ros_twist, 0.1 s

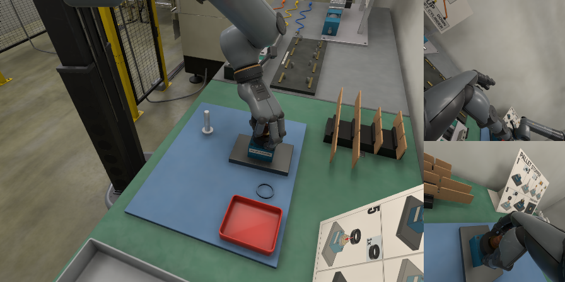R 513 -377 947, 0 0 -100, 52 -85 0, 48, tips 17 12 123, 26 78 124, 6 77 125, -14 43 57. L 423 214 1155, 4 -99 16, -100 -4 0, 96, tips 17 13 122, 29 -106 124, 6 -107 125, -18 -107 121. Base. Camera 446 -857 1379, -9 72 -69, 99 10 -3

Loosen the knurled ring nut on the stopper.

right_twist: {linear: {x: 0.002, y: 0.008, z: 0.002}, angular: {x: -0.04, y: 0.01, z: 1.38}}
right_gripper: {position: 0.033}
right_thumb: {thumb_x: 0.000, thumb_y: 0.000, thumb_z: 0.000}
right_index: {index_x: 0.000, index_y: 0.000, index_z: 0.000}
right_middle: {middle_x: 0.000, middle_y: 0.000, middle_z: 0.000}
right_ring: {ring_x: 0.000, ring_y: 0.000, ring_z: 0.000}
left_twist: {linear: {x: 0.000, y: 0.000, z: 0.000}, angular: {x: 0.00, y: 0.00, z: 0.00}}
left_gripper: {position: 0.096}
left_thumb: {thumb_x: 0.000, thumb_y: 0.000, thumb_z: 0.000}
left_index: {index_x: 0.000, index_y: 0.000, index_z: 0.000}
left_middle: {middle_x: 0.000, middle_y: 0.000, middle_z: 0.000}
left_ring: {ring_x: 0.000, ring_y: 0.000, ring_z: 0.000}
cmd_vel: {linear: {x: 0.000, y: 0.000}, angular: {z: 0.00}}
